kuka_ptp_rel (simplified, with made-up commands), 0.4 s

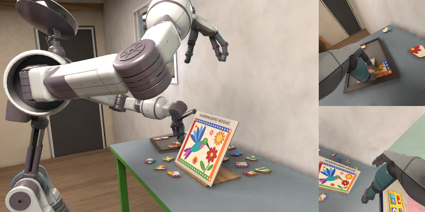R joints 107 54 -56 113 -107 101 -129, 649 -244 546, 0 0 -100, 100 0 0, 119, tips 21 -14 152, 30 130 154, 6 130 155. L joints 73 42 -73 97 39 -114 146, 702 298 53, 16 1 -99, 12 -99 1, 8, tips 20 -38 154, 24 -77 155, 9 -55 79. Torso joints 532. Base. Camera 221 -1223 538, 23 96 -16, 97 -24 -6

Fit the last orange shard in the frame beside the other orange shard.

L: PTP_REL {A1 -0.18, A2 -0.05, A3 -0.03, A4 -0.08, A5 -0.14, A6 0.13, A7 0.05}
L: GRIP(0.0)
